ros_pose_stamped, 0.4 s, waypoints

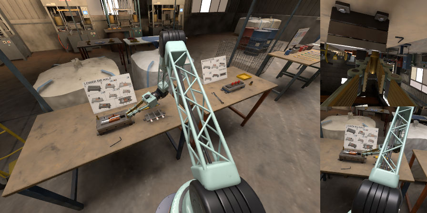R 749 118 117, -18 95 -24, -98 -18 0, 17. Base. Camera 56 174 775, 67 -32 -67, -43 -90 0
pose: {position: {x: 0.7490, y: 0.1179, z: 0.1169}, orientation: {x: -0.605, y: 0.505, z: 0.473, w: 0.393}}
gripper: {position: 0.0166}
base: {forward: 0.0000, left: 0.0000, turn_left: 0.000}

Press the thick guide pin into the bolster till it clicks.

pose: {position: {x: 0.7489, y: 0.1177, z: 0.1075}, orientation: {x: -0.605, y: 0.506, z: 0.472, w: 0.394}}
gripper: {position: 0.0000}
